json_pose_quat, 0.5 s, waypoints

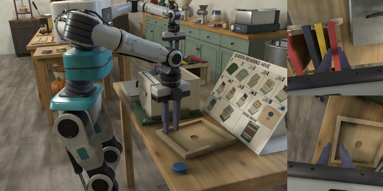R 423 -382 74, 0 0 -100, 86 51 0, 30. L 450 341 153, 0 0 -100, -94 -35 0, 21. Base. Camera 413 -1253 529, -9 93 -35, 100 8 -4
{"right": {"position": [0.423, -0.382, 0.074], "rotation": [0.000, 0.493, 0.870, 0.000], "gripper": 0.030}, "left": {"position": [0.450, 0.341, 0.153], "rotation": [0.000, -0.821, 0.571, 0.002], "gripper": 0.021}, "base": [0.000, 0.000, 0.000]}

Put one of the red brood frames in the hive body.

{"left": {"position": [0.444, 0.323, 0.304], "gripper": 0.000}}
